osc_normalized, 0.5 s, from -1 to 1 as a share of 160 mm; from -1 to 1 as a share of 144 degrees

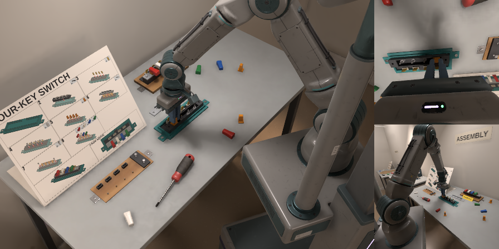R 367 372 54, -1 0 -100, -50 86 0, 9. Base. Camera -538 646 1076, 63 -22 -75, -33 -95 1

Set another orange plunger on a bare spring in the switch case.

[-0.002, -0.004, 0.038, 0.000, 0.000, 0.000, 0.65, 0.000, 0.000, 0.000]
